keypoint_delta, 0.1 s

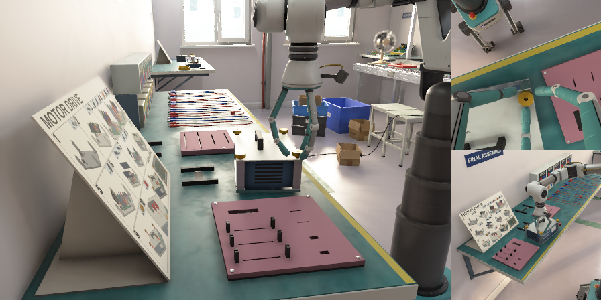R 160 261 759, 0 100 0, -67 0 -74, 33, tips 0 -23 199, 20 12 199, -20 11 200. Base. Camera 361, 0 32 95, 100 1 0

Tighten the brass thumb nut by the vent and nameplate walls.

R500500500483500505516500495t500501500i499499500m500500500 B500500500
